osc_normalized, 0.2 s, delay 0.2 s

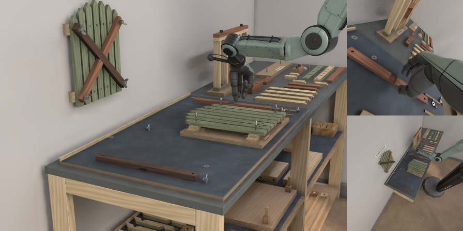R 589 -231 64, -1 0 -100, -5 -100 0, 37, tips 19 28 149, 31 83 150, 8 84 150, -13 48 80. Base. Camera -33 1626 580, 43 -86 -29, -90 -44 -2

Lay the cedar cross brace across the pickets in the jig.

[0.001, 0.000, -0.082, 0.000, 0.000, 0.000, 0.42, -0.001, -0.015, 0.003, 0.000, 0.006, 0.006, 0.000, 0.000, 0.000, 0.000, 0.000, 0.000, 0.000, 0.000, 0.000]
